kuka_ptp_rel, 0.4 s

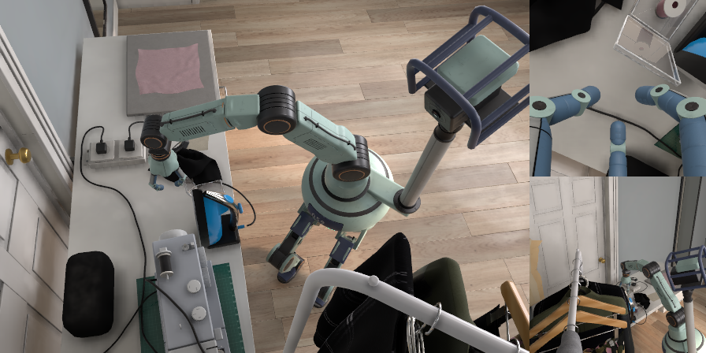R joints 53 29 80 10 65 -109, 335 -438 172, -1 1 -100, 60 80 0, 42, tips 0 -29 147, 25 15 147, -25 15 147. Torso joints 156. Camera 846 252 1479, -46 -29 -84, -59 81 4

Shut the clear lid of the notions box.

PTP_REL {A1 0.60, A2 -2.97, A3 9.25, A4 0.70, A5 -6.05, A6 -1.92}
